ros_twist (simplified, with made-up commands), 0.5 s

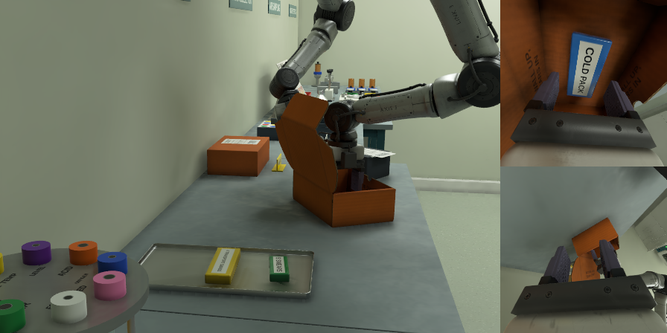R 33 -252 132, -4 59 -81, -92 28 25, 50. L 42 26 57, 1 0 -100, -100 2 -1, 75. Base. Camera 683 1263 432, -31 -92 -23, -95 32 0

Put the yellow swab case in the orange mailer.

right_twist: {linear: {x: 0.000, y: 0.000, z: 0.000}, angular: {x: 0.00, y: 0.00, z: 0.00}}
right_gripper: {position: 0.050}
left_twist: {linear: {x: -0.016, y: 0.136, z: 0.117}, angular: {x: -0.09, y: -0.03, z: -0.04}}
left_gripper: {position: 0.069}
cmd_vel: {linear: {x: 0.000, y: 0.000}, angular: {z: 0.000}}
